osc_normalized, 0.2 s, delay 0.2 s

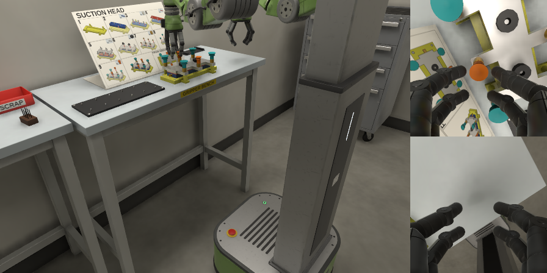R 449 -279 956, 0 0 -100, -59 -81 0, 40, tips 19 -28 147, 18 28 147, -18 28 146, -18 -28 147. L 564 21 948, 0 0 -100, -91 41 0, 32, tips 18 24 147, 18 -24 146, -18 -21 146, -18 20 146. Base. Camera -385 821 1258, 60 -62 -51, -72 -69 -2

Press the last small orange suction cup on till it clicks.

[0.000, 0.000, 0.000, 0.000, 0.000, 0.000, 0.36, 0.000, 0.000, 0.000, 0.000, 0.000, 0.000, 0.000, 0.000, 0.000, 0.000, 0.000, 0.000, 0.001, -0.001, 0.038, 0.000, 0.000, 0.000, 0.49, 0.000, 0.000, 0.000, 0.000, 0.000, 0.000, 0.000, 0.000, 0.000, 0.000, 0.005, 0.006, 0.000, 0.000, 0.000]
